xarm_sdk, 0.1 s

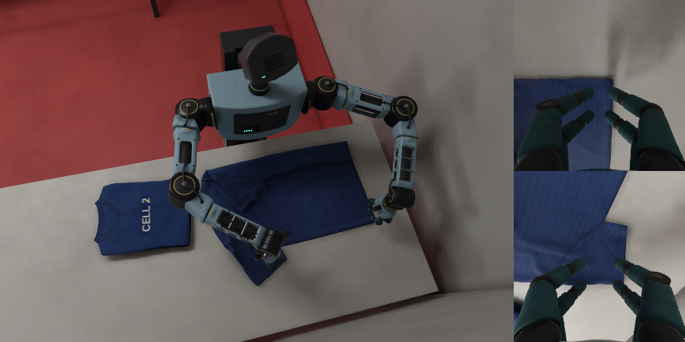R 544 -71 102, 0 0 -100, 89 46 0, 38, tips 18 -26 131, 19 27 131, -19 28 131, -19 -27 131. L 481 388 71, -4 0 -100, 100 1 -4, 17, tips 19 18 129, 19 -15 129, -19 -15 129, -19 15 128. Base. Camera 709 -208 1362, -36 13 -93, 23 97 5
right.set_servo_cartesian([543.7, -71.1, 101.9, -179.9, -0.3, 117.5])
right.set_gripper_position(286)
right.move_thumb(18.2, -26.4, 130.8)
right.move_index(18.6, 27.3, 131.0)
right.move_middle(-18.6, 27.9, 131.2)
right.move_ring(-18.6, -27.4, 131.1)
left.set_servo_cartesian([480.7, 388.4, 70.8, -177.8, -0.2, 90.4])
left.set_gripper_position(128)
left.move_thumb(18.9, 18.1, 129.2)
left.move_index(18.6, -14.9, 128.7)
left.move_middle(-18.6, -14.8, 128.7)
left.move_ring(-18.6, 15.1, 128.5)
base.move(0.0, 0.0, 0.0)

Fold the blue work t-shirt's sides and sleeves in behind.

right.set_servo_cartesian([580.2, -83.3, 76.2, -178.3, -0.3, 117.4])
right.set_gripper_position(199)
right.move_thumb(18.2, -24.4, 130.8)
right.move_index(18.6, 23.3, 130.0)
right.move_middle(-18.6, 22.9, 130.2)
right.move_ring(-18.6, -22.4, 130.1)
left.set_servo_cartesian([488.0, 384.2, 59.7, -177.3, 0.1, 90.5])
left.set_gripper_position(224)
left.move_thumb(18.9, 23.1, 131.5)
left.move_index(18.6, -23.3, 131.3)
left.move_middle(-18.6, -23.2, 131.3)
left.move_ring(-18.6, 23.4, 131.1)
base.move(-0.2, 0.0, 0.0)
